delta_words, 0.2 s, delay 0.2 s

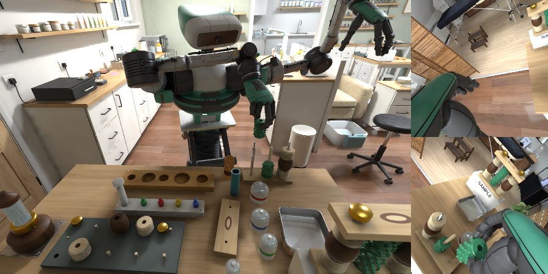R 177 299 592, 1 100 -1, 33 -1 -94, 32, tips 14 22 124, 24 69 125, 6 71 126, -10 43 56, -22 42 51. L 496 98 698, 0 100 0, -45 0 89, 96, tips 15 12 123, 21 -106 124, 4 -106 125, -13 -107 122, -28 -104 102. Base. Camera 530, -1 51 86, 100 2 0

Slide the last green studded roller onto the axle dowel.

R right 28 down 1 near 17 tipaway 1 close 15t502526492i499488497m499487495r500500500l501499500 L right 0 B500500500
